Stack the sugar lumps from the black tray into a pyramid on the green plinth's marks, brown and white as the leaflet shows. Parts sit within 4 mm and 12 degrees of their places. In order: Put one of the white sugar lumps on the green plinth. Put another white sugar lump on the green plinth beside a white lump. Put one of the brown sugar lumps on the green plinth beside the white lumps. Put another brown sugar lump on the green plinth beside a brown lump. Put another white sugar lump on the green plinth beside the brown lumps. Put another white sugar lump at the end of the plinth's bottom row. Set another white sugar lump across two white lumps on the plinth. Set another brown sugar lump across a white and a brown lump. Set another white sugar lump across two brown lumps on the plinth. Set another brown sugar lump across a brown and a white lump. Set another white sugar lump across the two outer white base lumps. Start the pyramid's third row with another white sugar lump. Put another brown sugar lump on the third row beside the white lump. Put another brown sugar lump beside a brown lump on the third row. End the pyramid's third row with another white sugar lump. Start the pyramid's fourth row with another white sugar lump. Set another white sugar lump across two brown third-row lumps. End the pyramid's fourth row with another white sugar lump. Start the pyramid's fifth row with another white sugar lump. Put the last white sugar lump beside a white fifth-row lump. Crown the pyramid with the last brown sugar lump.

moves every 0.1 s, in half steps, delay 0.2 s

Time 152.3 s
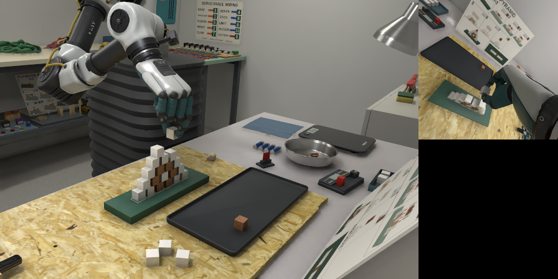C520 R484558419500600498579499439006t515533624i516563625m507544564r490541556l478541551e408549475

hold
R500498503
hold
hold
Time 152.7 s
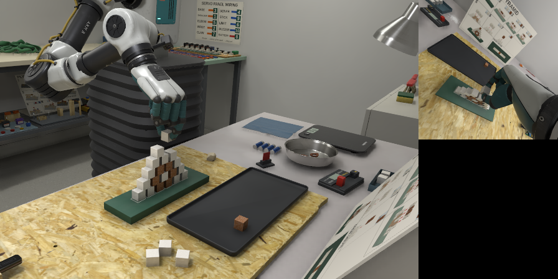C520 R482561422500600499579500439006t515533624i516563625m507545562r490542556l478542551e402548476

R500508503
R499520502
R499528502502498501500
R499526502
R499522502
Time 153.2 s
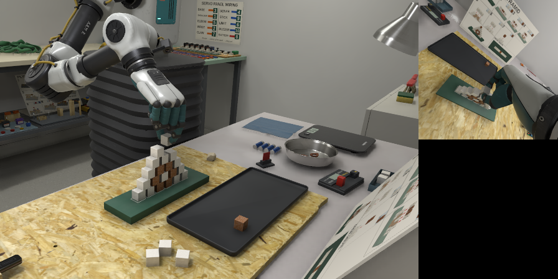C520 R482564422500600500579500439006t515533624i516563625m507545562r490542556l478542551e402548477

R499514502
R500506503
hold
R500500503
